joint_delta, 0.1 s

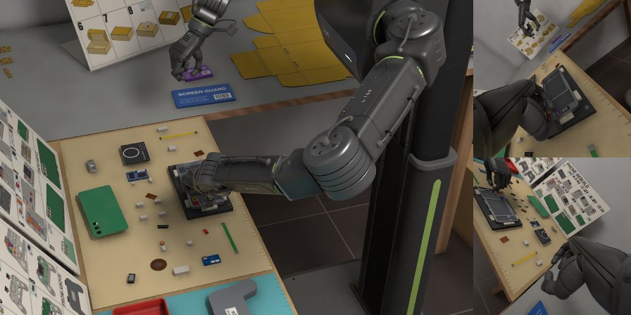R joints 95 86 -123 136 41 -41 48, 389 -268 128, 0 0 -100, 93 36 0, 7, tips 15 25 91, 15 54 91, 6 36 62, -8 34 55, -18 33 50. L joints 73 43 -109 97 111 -25 -54, 446 72 32, 1 -12 -99, -10 99 -12, 2, tips 14 -28 91, 15 -50 92, 6 -36 62, -8 -34 56, -18 -33 50. Torso joints 817. Base. Camera 749 1248 1084, -24 -75 -61, -95 31 0

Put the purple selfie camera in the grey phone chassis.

R500500500500500500500499m500500500r500500500l500500499 L587470433517441484621499t500500500i499500500m500500499r500500500l500500499 B500500500
